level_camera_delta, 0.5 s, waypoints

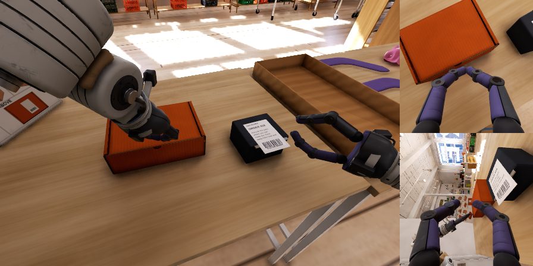R 211 277 301, -72 7 70, 5 100 -5, 23, tips 0 -20 146, 0 20 147. L -90 311 309, 8 87 49, 99 0 -15, 0, tips 0 7 145, 0 -6 146. Base. Head 9 44. Camera 447, 0 69 72, 100 0 0

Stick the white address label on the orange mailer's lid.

R500500500500500500501t500499500i500500500 L500500500t500497499i500504498 B498506480
